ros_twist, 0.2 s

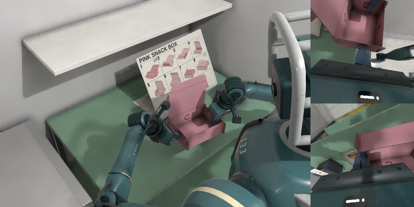R 391 -284 919, 26 -6 -96, 23 97 0, 1. L 440 -104 934, -16 -69 -70, -97 23 0, 0. Base. Camera -43 486 1727, 54 -54 -64, -71 -71 0

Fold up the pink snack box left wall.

right_twist: {linear: {x: 0.000, y: 0.000, z: 0.000}, angular: {x: 0.00, y: 0.00, z: 0.00}}
right_gripper: {position: 0.000}
left_twist: {linear: {x: 0.000, y: 0.000, z: 0.000}, angular: {x: 0.00, y: 0.00, z: 0.00}}
left_gripper: {position: 0.000}
cmd_vel: {linear: {x: -0.006, y: -0.080}, angular: {z: 0.02}}
